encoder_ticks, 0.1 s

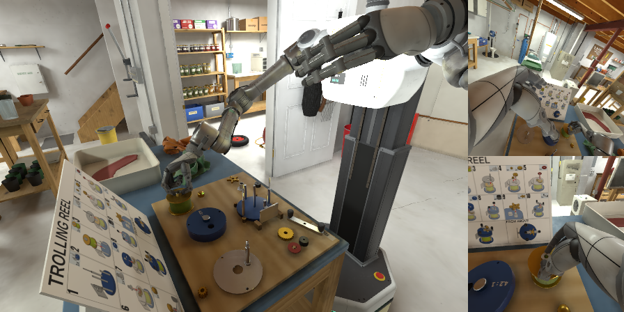R joints 44 35 -64 83 16 -39 104, 758 -90 70, 17 55 -82, 96 -27 2, 5, tips 17 35 122, 18 67 123, 7 47 75, -11 43 67. L joints 20 54 20 126 -110 72 -108, 538 255 468, 34 -78 -52, -94 -34 -11, 104, tips 9 10 133, 25 -112 135, 6 -113 135, -11 -113 131. Torso joints 805. Base. Camera 852 558 498, -39 -82 -43, -89 45 -4
2546,2447,1321,2989,2227,1603,3229,5,17,35,122,18,67,123,7,47,75,-11,43,67,2271,2663,2275,3487,798,2867,818,104,9,10,133,25,-112,135,6,-113,135,-11,-113,131,805,0,0,2048

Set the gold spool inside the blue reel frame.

2550,2453,1323,3001,2232,1594,3228,0,18,49,117,20,53,117,7,47,72,-11,43,64,2271,2664,2275,3488,798,2868,818,104,9,10,133,25,-112,135,6,-113,135,-11,-113,131,805,0,0,2048
